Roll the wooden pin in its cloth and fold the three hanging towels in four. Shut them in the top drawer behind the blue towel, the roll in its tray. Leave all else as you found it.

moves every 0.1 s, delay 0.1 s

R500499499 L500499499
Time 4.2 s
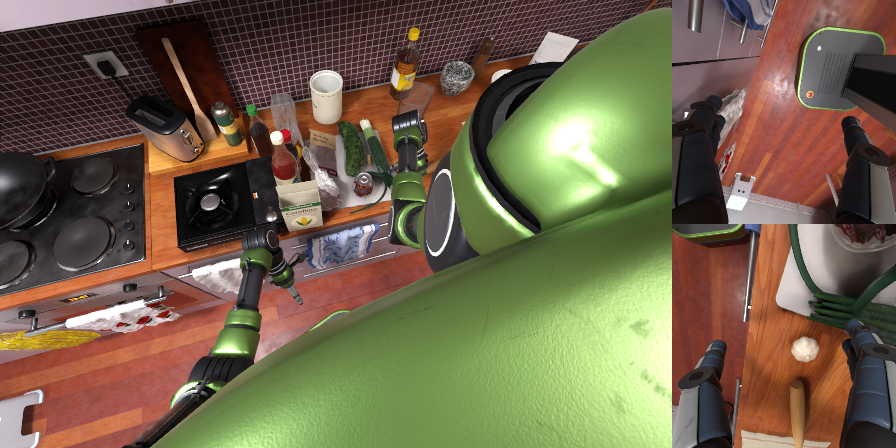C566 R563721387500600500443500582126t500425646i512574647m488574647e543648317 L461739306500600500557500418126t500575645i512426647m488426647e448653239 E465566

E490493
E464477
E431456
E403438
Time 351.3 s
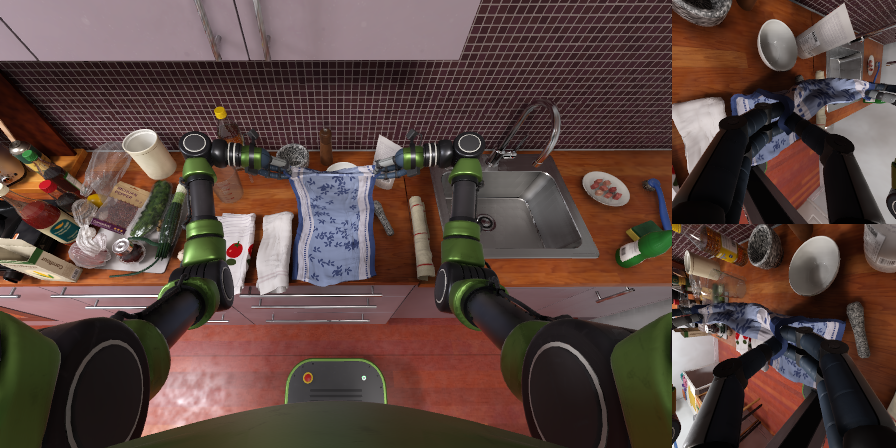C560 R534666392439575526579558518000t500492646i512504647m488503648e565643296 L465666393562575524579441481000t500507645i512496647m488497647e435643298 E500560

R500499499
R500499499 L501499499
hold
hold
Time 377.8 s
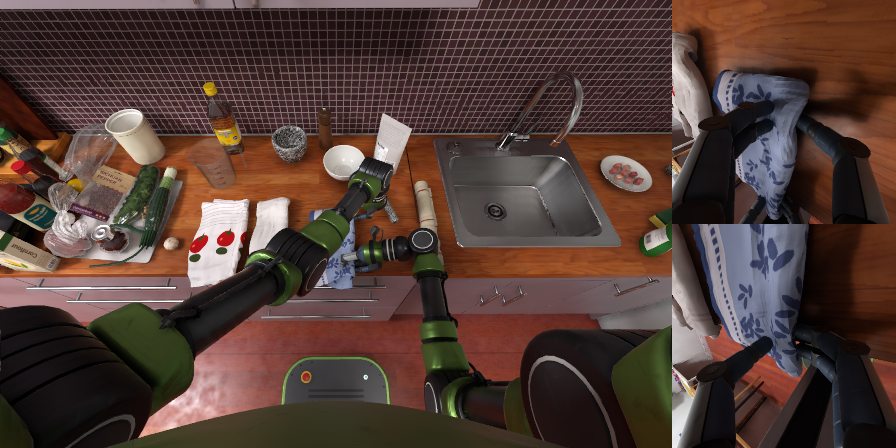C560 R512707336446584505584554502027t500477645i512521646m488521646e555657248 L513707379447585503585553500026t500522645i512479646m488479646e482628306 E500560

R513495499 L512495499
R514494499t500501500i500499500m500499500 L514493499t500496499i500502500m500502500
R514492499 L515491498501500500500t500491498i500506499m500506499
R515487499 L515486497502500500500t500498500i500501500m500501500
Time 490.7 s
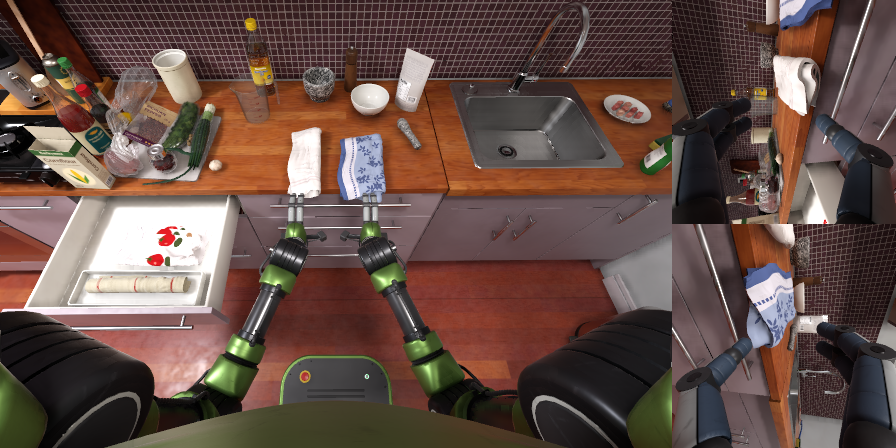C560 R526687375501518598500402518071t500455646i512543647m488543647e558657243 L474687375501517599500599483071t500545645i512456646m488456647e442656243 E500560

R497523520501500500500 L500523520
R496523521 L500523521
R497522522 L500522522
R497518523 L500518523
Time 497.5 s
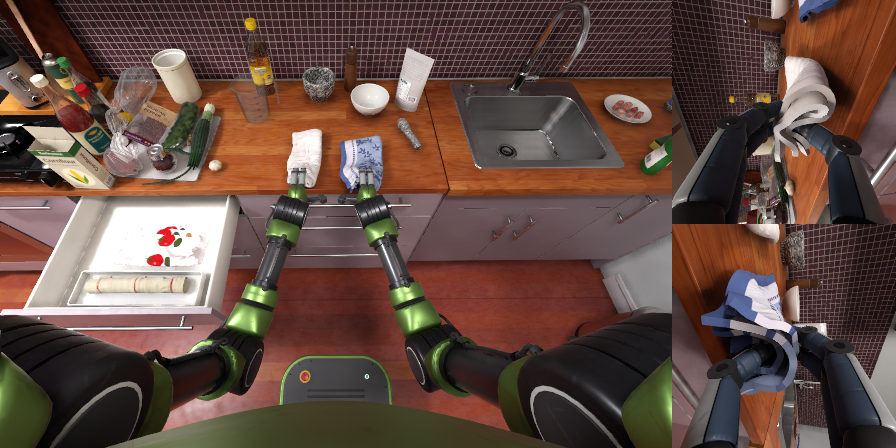C560 R525680402501517598500402517003t500487646i512507646m488507647e550655267 L474681402501518598500598482003t500514646i512494647m488493647e450655267 E500560

R500474496 L498474496
R500475496 L498475496
R500479496 L499478496
R501483496 L499483496
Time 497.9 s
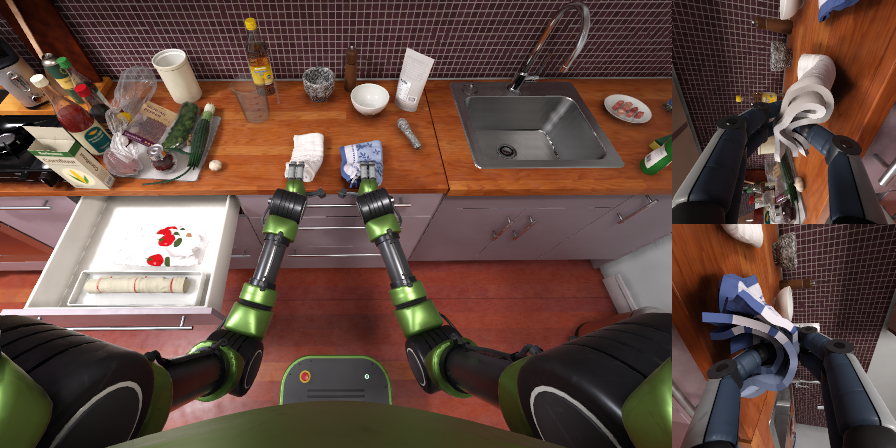C560 R525672401501517598500402517003t500487646i512507646m488507647e550655267 L474672401501518598500598482003t500514646i512494647m488493647e450655266 E500560

L500489497
Lt500470483
hold
R500498499
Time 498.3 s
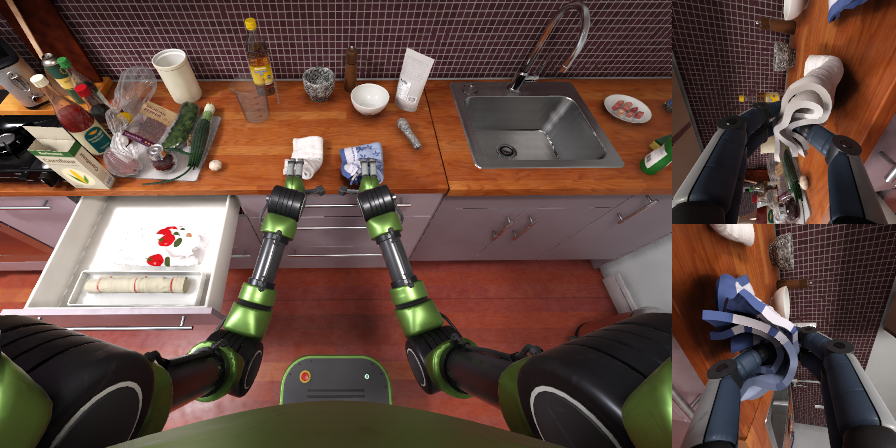C560 R525669400501517598500402517003t500487646i512507646m488507647e550655266 L473669400501518598500598482003t500514646i512494647m488493647e450655266 E500560

hold
hold
R500499499
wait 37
R500494498 L499494498
R500488497 L499487497
R500479495 L498479495
R501473494 L497473494
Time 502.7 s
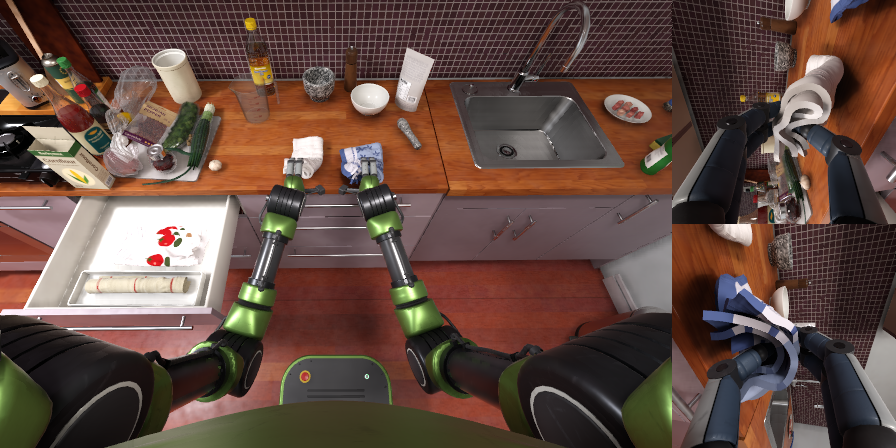C560 R525667400501517598500401517003t500487646i512507646m488507647e550655266 L473667400501517598500598483003t500514646i512494647m488493647e450655266 E500560

R501468493 L496468493
R501467492 L496467493
R501467491 L496467491
R501467490 L496468490
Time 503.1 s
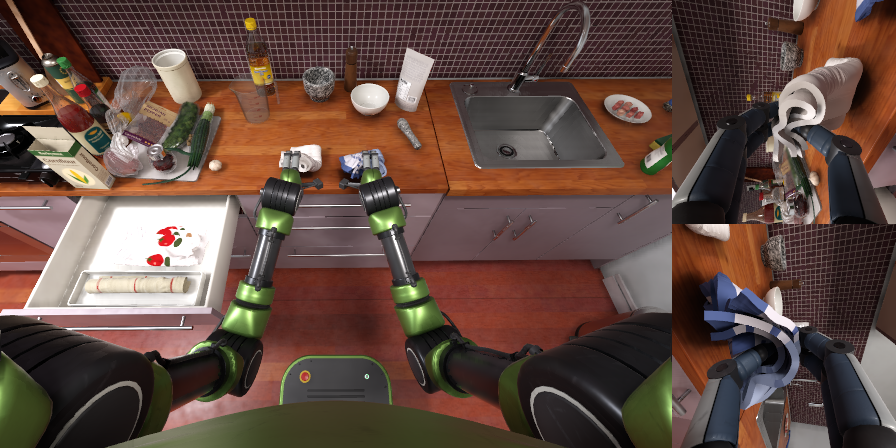C560 R525658398501517598500402517003t500487646i512507646m488507647e550655267 L472658399501518598500598482003t500514646i512494647m488493647e450655267 E500560

R501469489 L496469488
R501470487 L496471487501499500500
R501472485501500500500 L495472485
R501473483 L495474483
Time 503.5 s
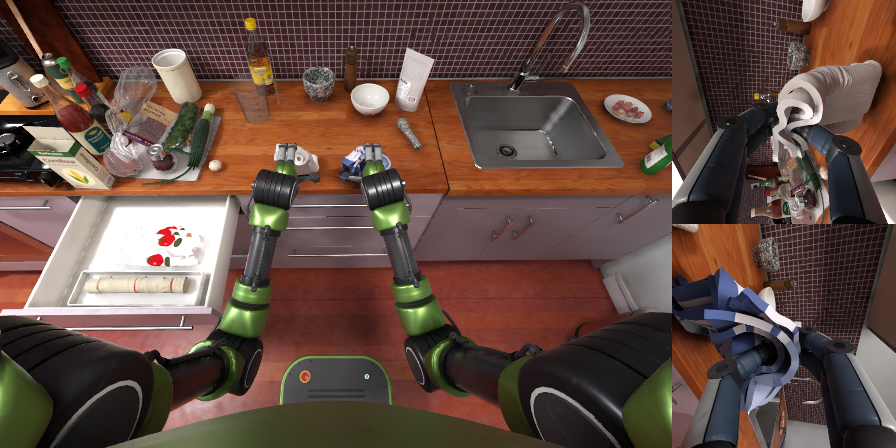C560 R525648395501518598500402518003t500487646i512507646m488507647e549655267 L471648395501517598500598483003t500514646i512494647m488493647e450655267 E500560

R501476481 L495476480501500500500
R501479479501500500500 L496479478
R501484478 L496483478501500500500
R501488477501500500500 L497487478
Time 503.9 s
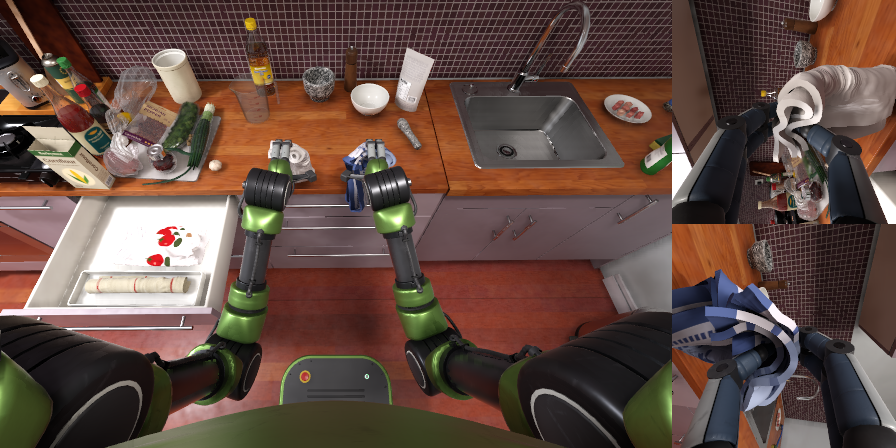C560 R526640389501517599500401517003t500487645i512507646m488507647e550655265 L469640389501517599500599483003t500514646i512494647m488493647e449656264 E500560

R500491478 L497492478501500500500
R500494478501500500500 L498495478
R500497477 L498497477501500500500
R500498477501500500500 L498497477
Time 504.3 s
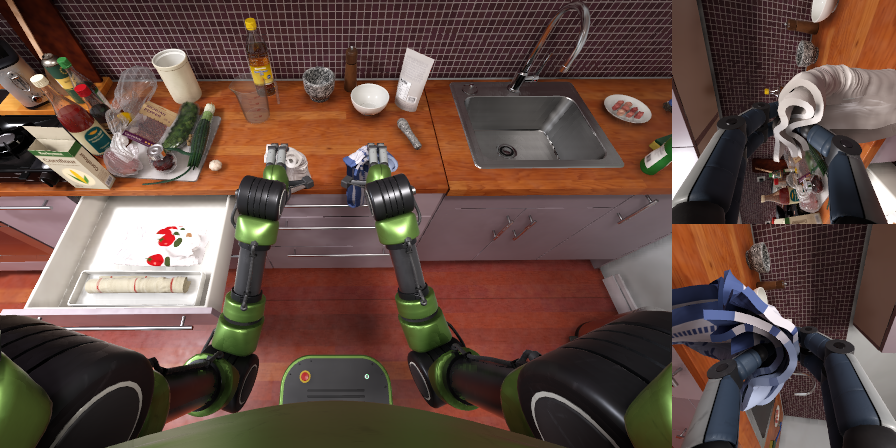C560 R526636382501516599500401516003t500487645i512507646m488507647e551656261 L468636382501516599500599484003t500514646i512494647m488493647e448656260 E500560

R500499477501500500500 L498498477501500500500
R501498478 L498499477501500500500
R501498481 L498499481
R500499484501500500500 L498499485
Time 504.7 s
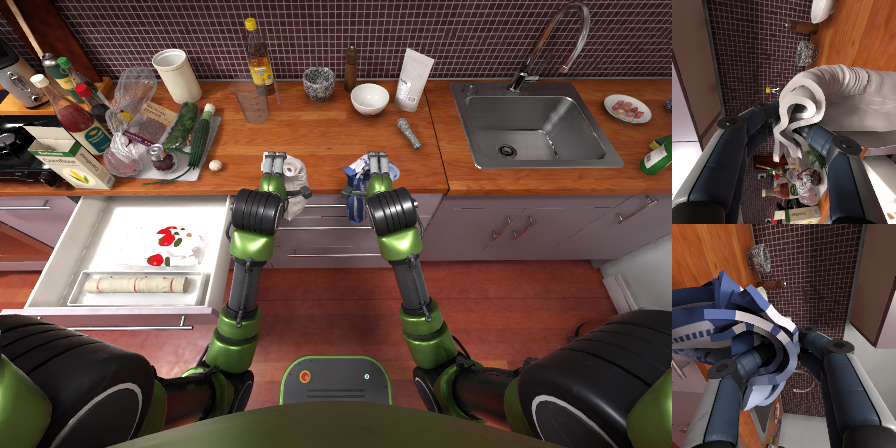C560 R526636374501515599500401515003t500487645i512507646m488507647e553657255 L467636375501515599500599485003t500514646i512494647m488493647e446657253 E500560

L499499491
R500500495 L499499495
hold
hold
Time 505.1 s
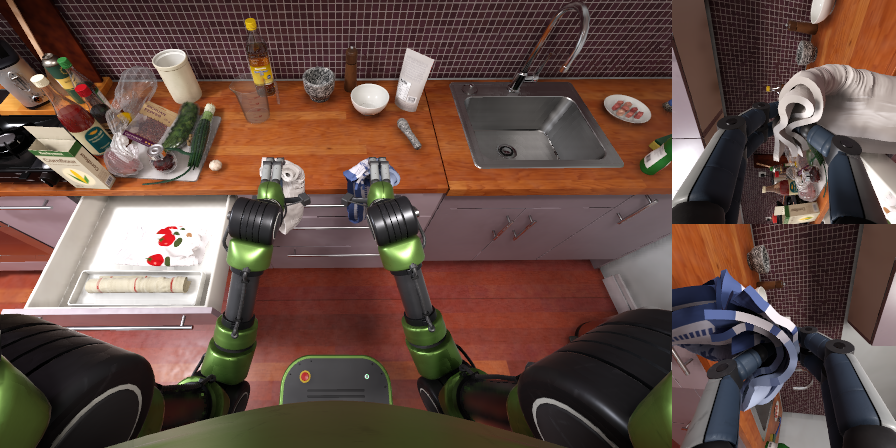C560 R526636371501514599500401514003t500487645i512507646m488507647e554657251 L467636371501514599500599486003t500513646i512494647m488493647e445657249 E500560

hold
hold
hold
hold
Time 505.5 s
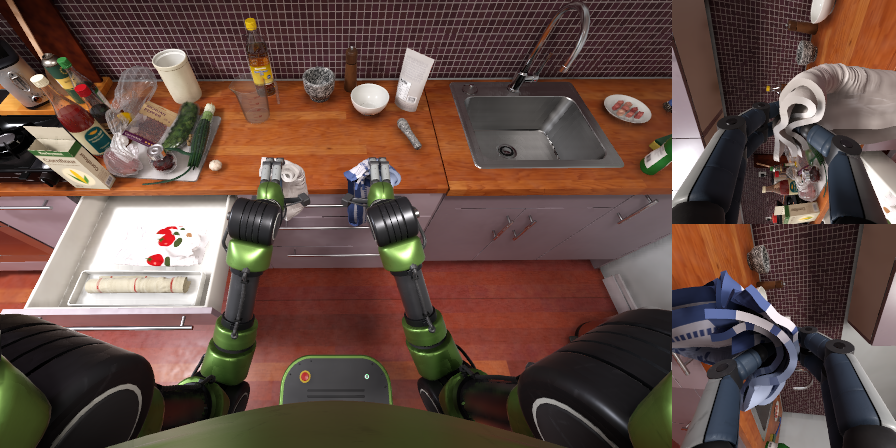C560 R526636371501514599500401514003t500487645i512507646m488507647e554657251 L467636371501514599500599486003t500514646i512494647m488493647e445657249 E500560

hold
hold
hold
hold
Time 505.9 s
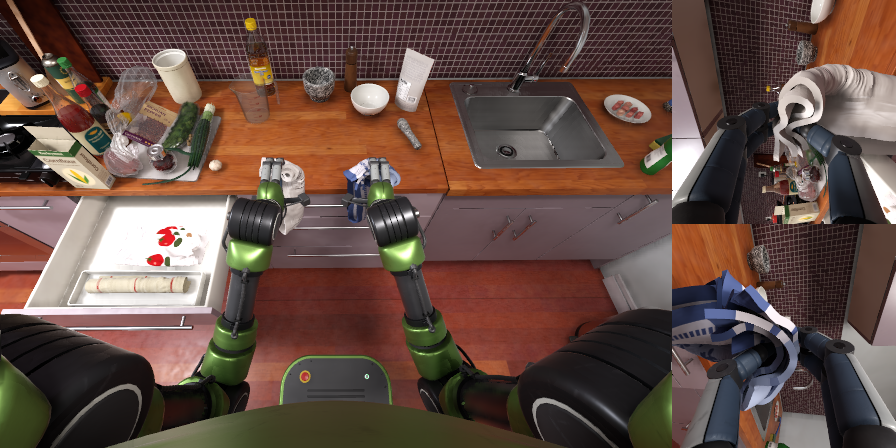C560 R526636371501514599500401514003t500487645i512507646m488507647e554657251 L467636371501514599500599486003t500513646i512494647m488493647e445657249 E500560

hold
hold
B500503500
B500508500
